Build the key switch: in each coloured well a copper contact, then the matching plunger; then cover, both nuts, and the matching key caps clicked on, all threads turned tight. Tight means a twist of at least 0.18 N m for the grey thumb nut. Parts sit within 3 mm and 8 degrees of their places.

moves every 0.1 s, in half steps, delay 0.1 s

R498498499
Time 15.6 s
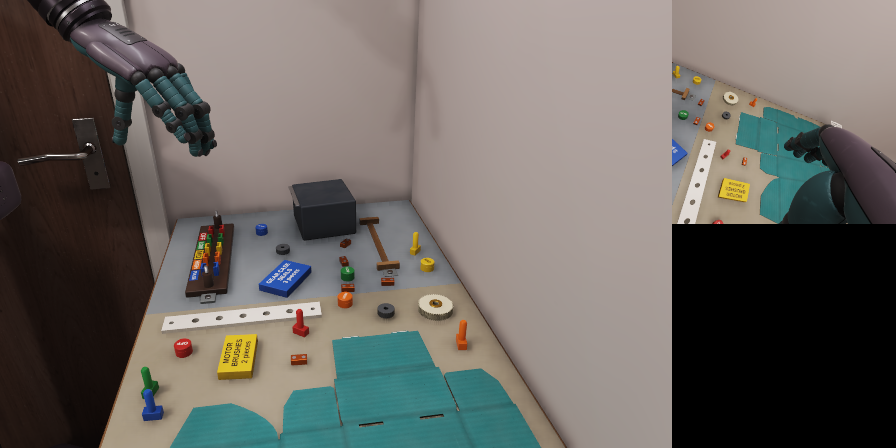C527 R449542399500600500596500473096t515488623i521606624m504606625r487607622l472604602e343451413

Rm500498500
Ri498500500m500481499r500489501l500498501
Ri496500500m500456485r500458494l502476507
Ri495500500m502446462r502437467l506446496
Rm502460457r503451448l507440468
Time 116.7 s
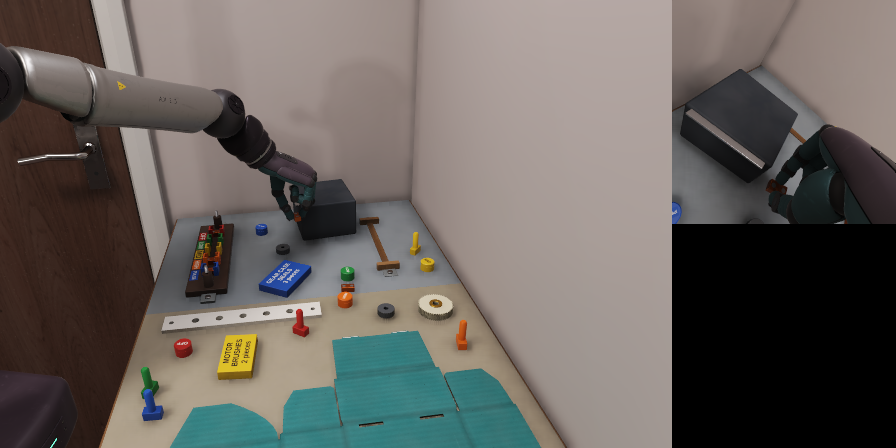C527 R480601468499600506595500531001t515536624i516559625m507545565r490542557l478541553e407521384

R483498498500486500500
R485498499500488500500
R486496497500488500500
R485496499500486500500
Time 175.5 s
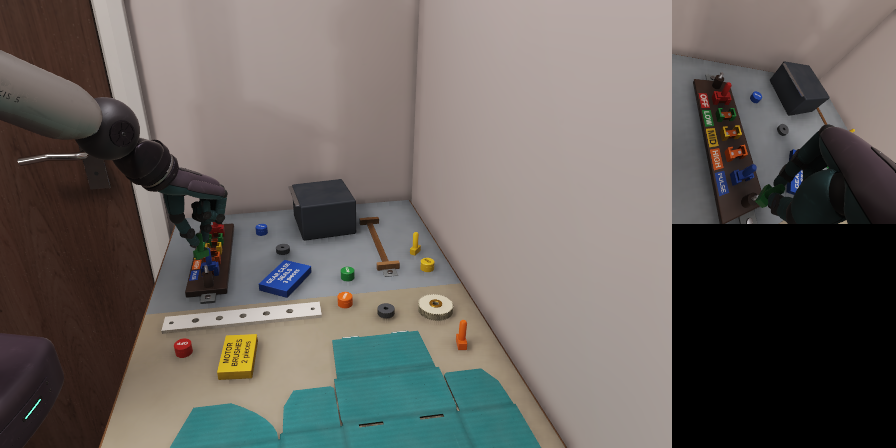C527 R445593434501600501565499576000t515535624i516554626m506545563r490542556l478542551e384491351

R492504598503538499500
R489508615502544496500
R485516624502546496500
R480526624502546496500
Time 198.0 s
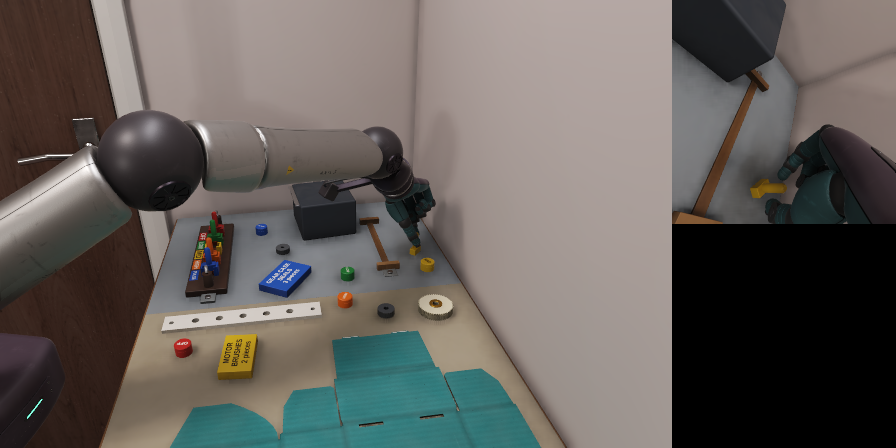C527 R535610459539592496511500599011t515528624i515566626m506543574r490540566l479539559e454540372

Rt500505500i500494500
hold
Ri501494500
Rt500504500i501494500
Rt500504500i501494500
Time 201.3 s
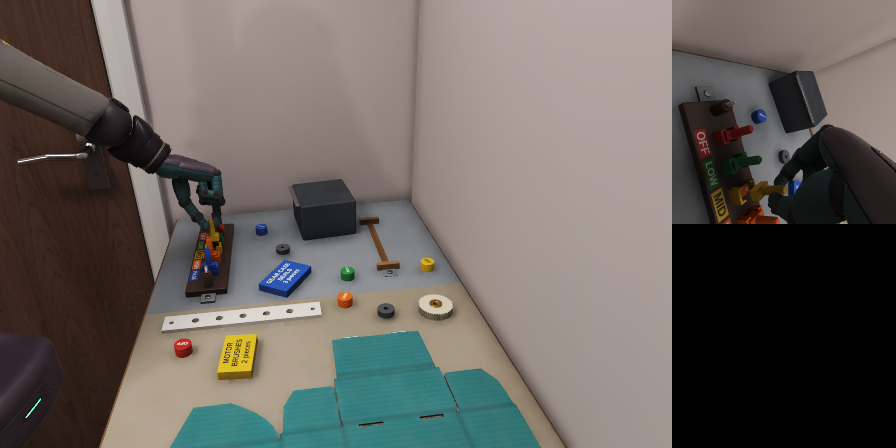C527 R442600459527592472578497563000t515535624i516555625m506545563r490542556l478542551e382500387

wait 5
R501500498
hold
hold
R501500498501502498500
R503502499502504496500t502512496r499501499l500500499
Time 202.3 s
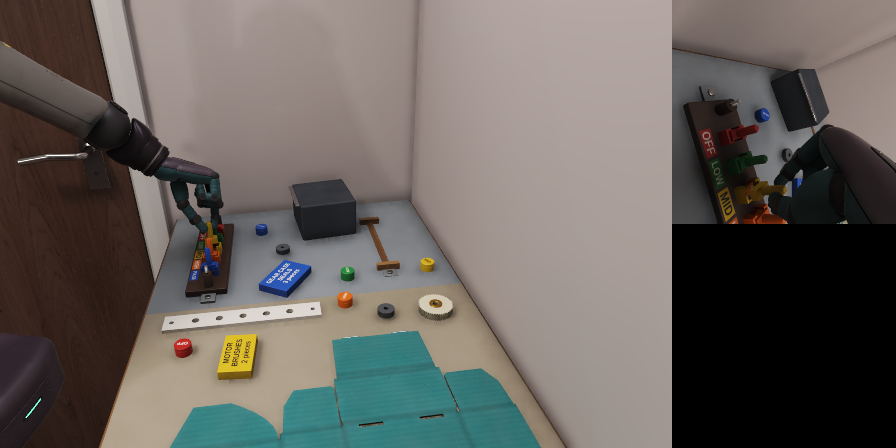C527 R441601459526592471579497561000t515535624i516555625m506545563r490542556l478542551e382501388

R503506499500506496500
R500508500
R498510499
R499510497
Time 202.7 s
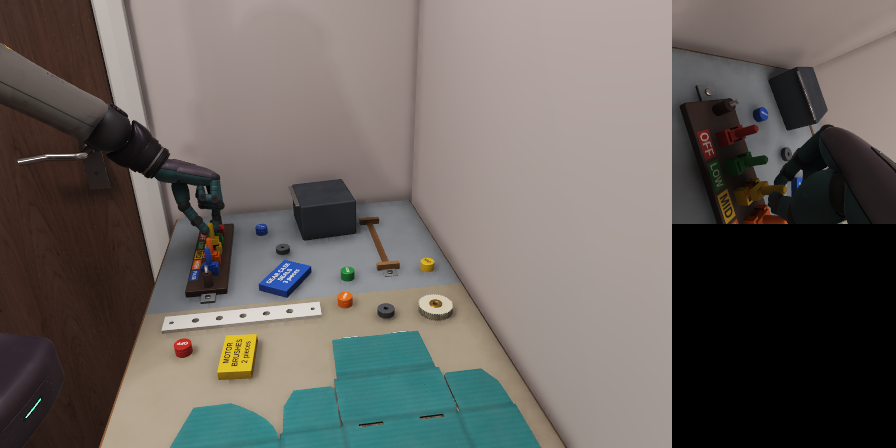C527 R442602459527592471580495559000t515535624i516555625m506545563r490543556l478542551e381501389

R499512497
R499512497
R499510497
hold
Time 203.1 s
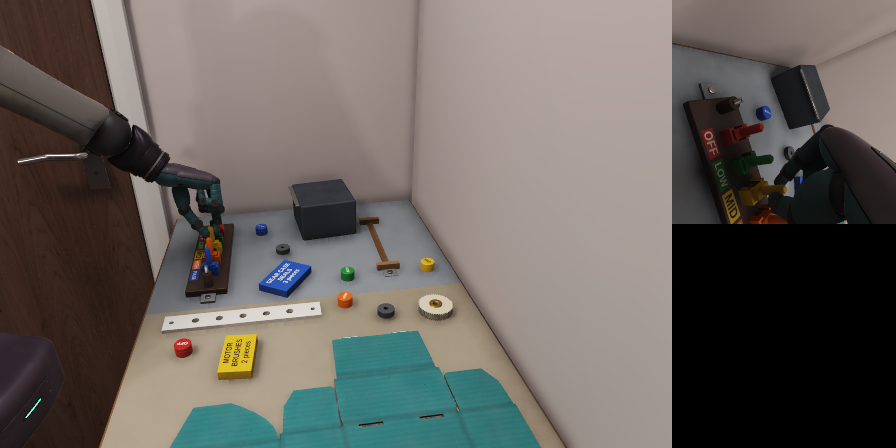C527 R442604459527591470581495559000t515536624i516555625m506545563r489543556l478542551e381502390

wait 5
Rt501508497i501492497
Rt500503499i500497499
Rt500499500i500501500
Rt500497500i500503500
Rt500495500i499505500
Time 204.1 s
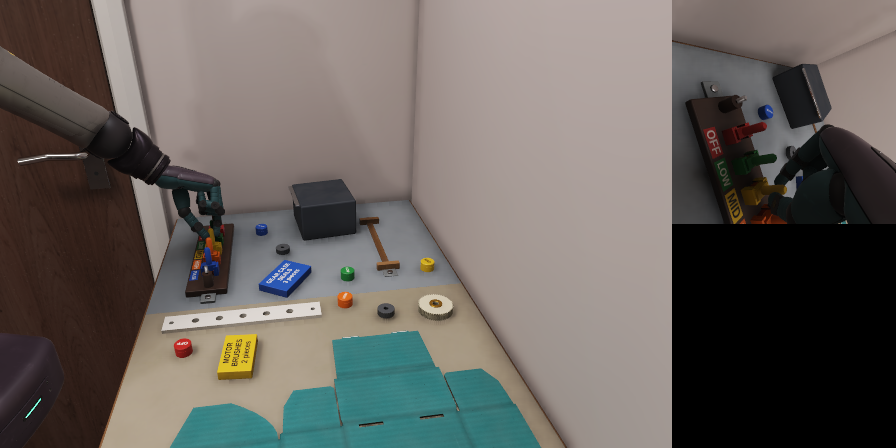C527 R442605459527592470581495559001t515535624i516556626m506545563r489543556l478542551e381502391

Rt500483500i499519499m500499505r500498504l501499504
Ri499519500m500499504r500499504l500499503
Ri500513500m500499508r500498507l501498505
Rt500496500m500500506l500499503
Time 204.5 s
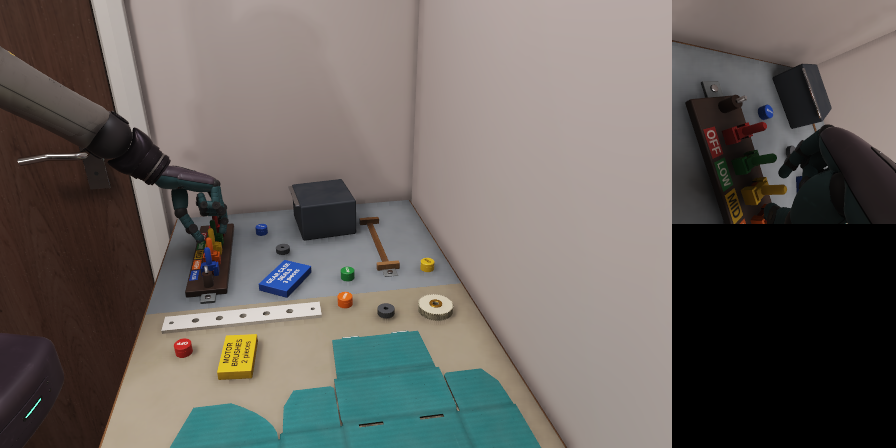C527 R442605459527591470581495559022t515521624i515572625m506544566r490541559l478541553e381502391

Rm500500506r500500504
Rr500500502l501500502
Rr500500502l501500502
R500500500
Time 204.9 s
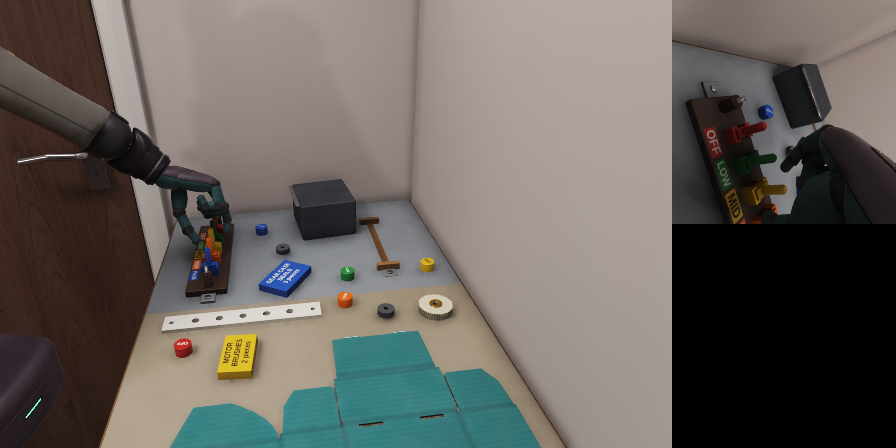C527 R442605459527591470581495559028t515517624i515576625m506543573r490541564l478540556e381502391

Rr500500501l500500502
R500498500
R499484497
R500468496502502501500
R504462487504514502500
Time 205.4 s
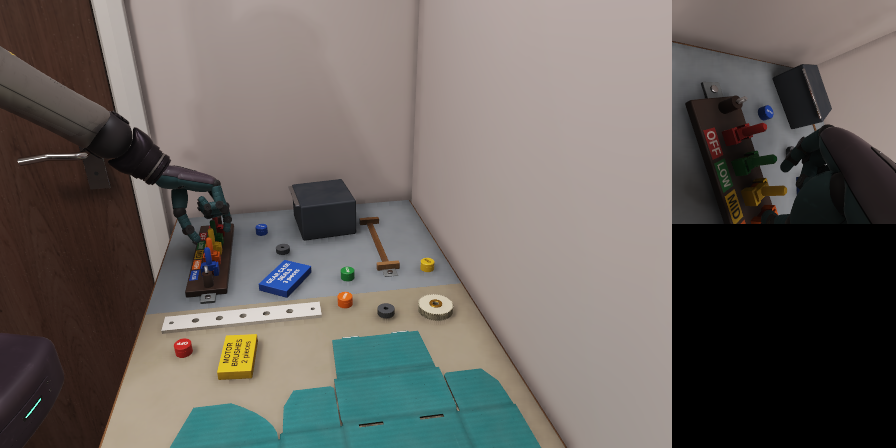C527 R442604459527591470581495559028t515517624i515576625m506543574r490540566l478539559e381502391

R511464477505530504500
R518472462508546506500
R524478451510558507500
R527484444511564505500
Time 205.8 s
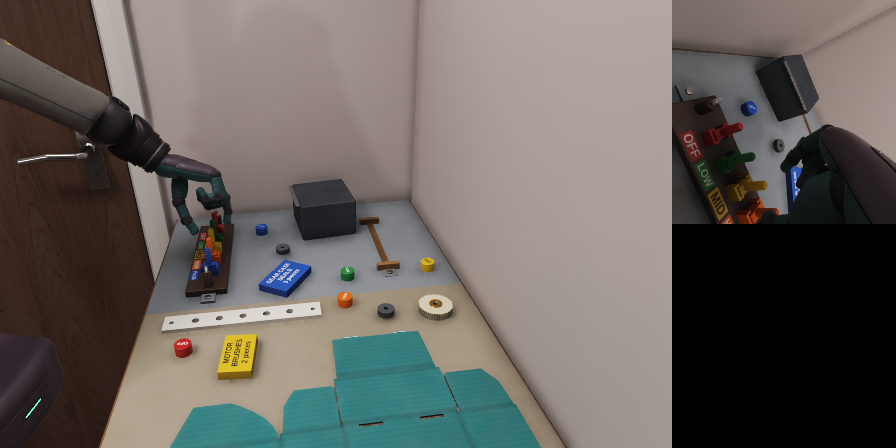C527 R443599456522593469588495547028t515517624i515576625m506543574r490540566l478539559e382501388

R529488441512566503500
R530492439512566503500
R530494439512566503500
R528496438513568502500
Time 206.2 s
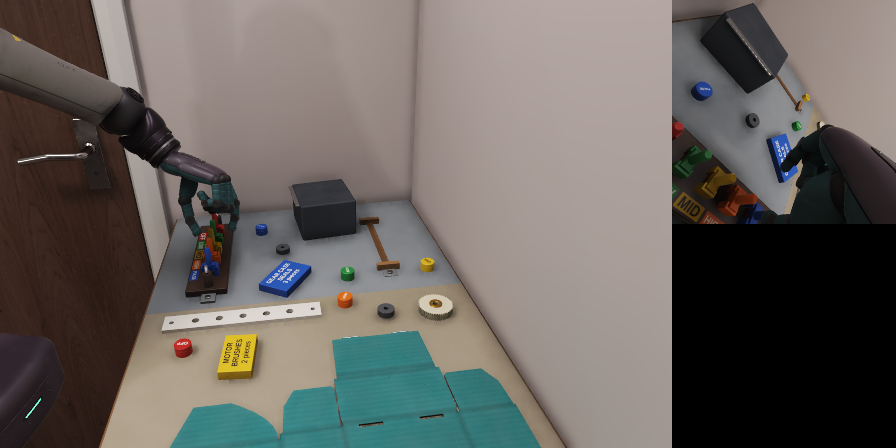C527 R447597447508595471599496513028t515517624i515576625m506543574r490540566l478539559e383501388

R528498438513568500500
R528500438512566499500
R527502435512566497500
R527504435512566497500
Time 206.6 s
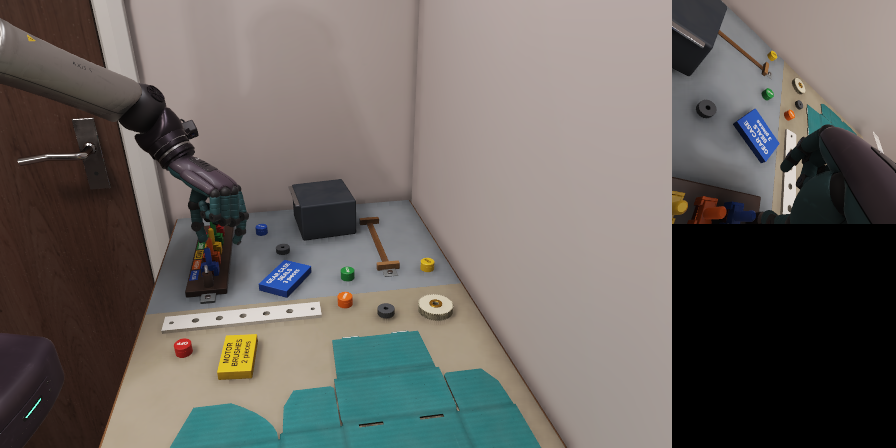C527 R451597438497597477597497475028t515517624i515576625m506543574r490540566l478539559e385501389

R527506435512568494500
R526508437512566494500
R523512438510566494500
R523516438511566492500
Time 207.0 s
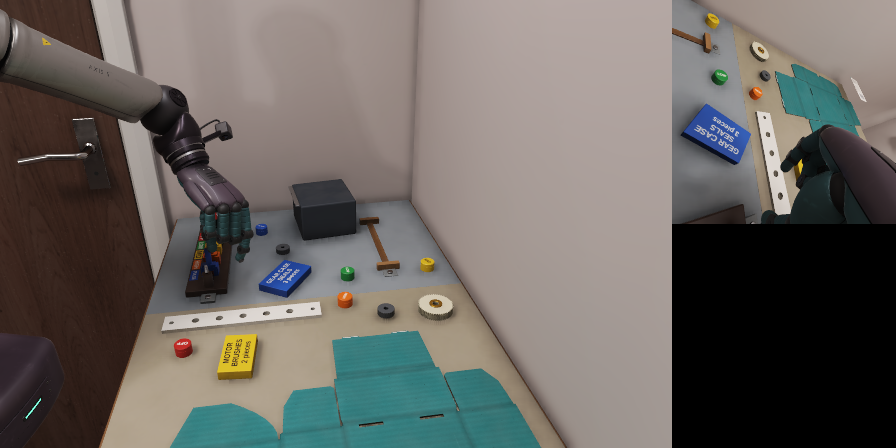C527 R456598428492599486580498440028t515517624i515576625m506543574r490540566l478539559e387502390

R523520440509566491500
R522524442509568491500
R519530447507566490500
R516536454505564489500
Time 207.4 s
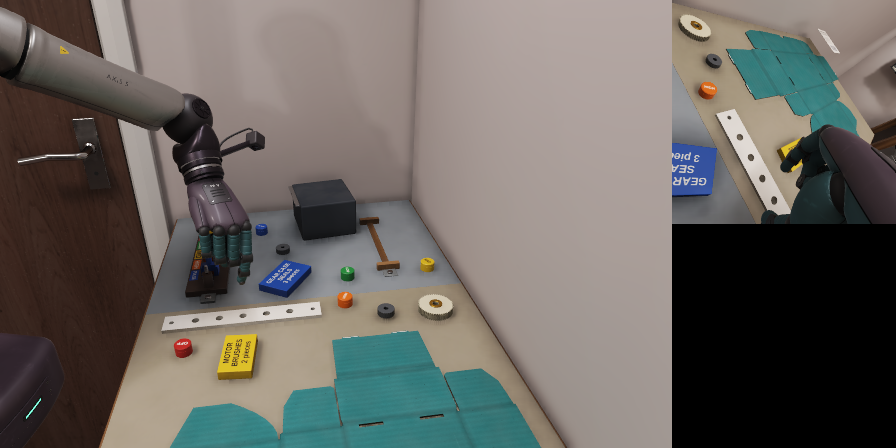C527 R460601419493600495553499415028t515517624i515576625m506543574r490540566l478539559e390504392

R512538466505558489500
R507536477504546491500
R504528487503536493500
R501518494
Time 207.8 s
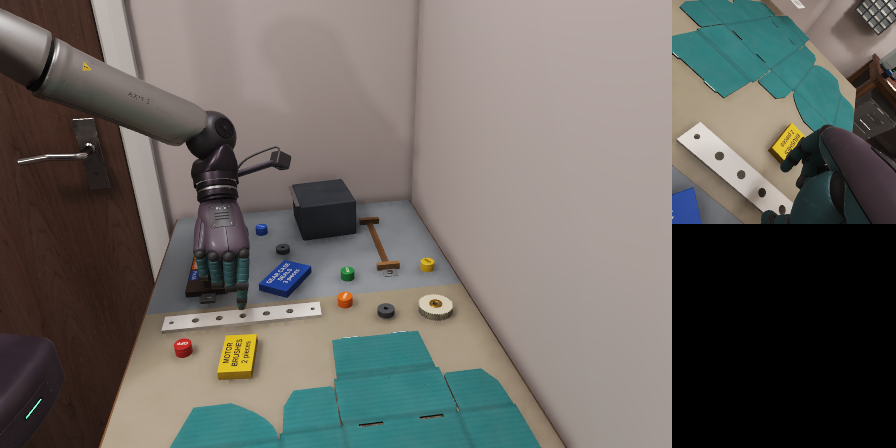C527 R462606413498600499525500403028t515517624i515576625m506543574r490540566l478539559e394507397

hold
R499502497500504500500
hold
hold
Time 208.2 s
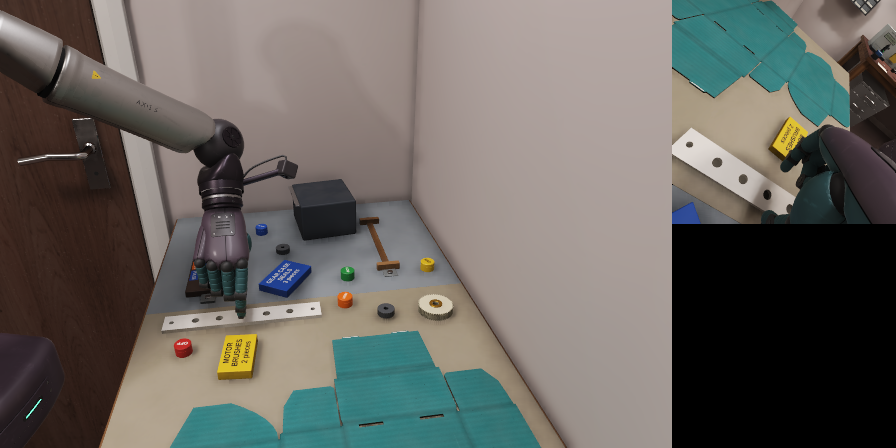C527 R463609412500600500513500401028t515517624i515576625m506543574r490540566l478539559e395509398

R498500499
Rt500499500i500502500
Rt500493501i499509501
Rt500483502i499518501
Rt500477499i500521499
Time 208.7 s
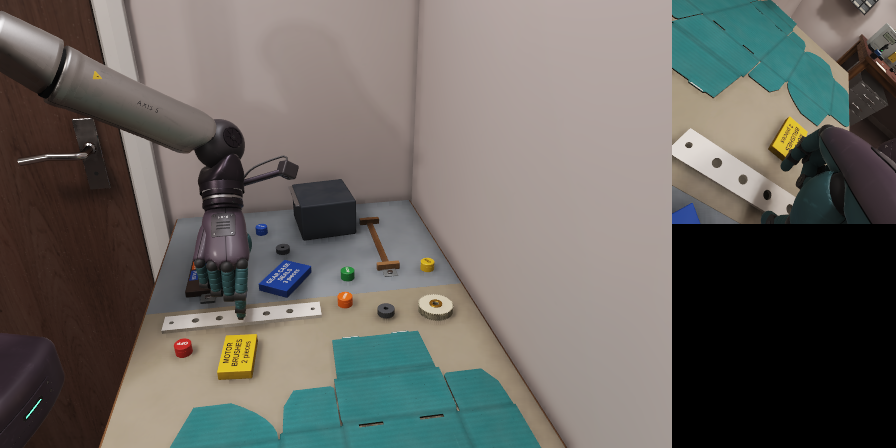C527 R463610412500600500512500401032t515515624i515580626m506543574r490540566l478539559e395509399

Rt500479497i501519497
hold
hold
hold
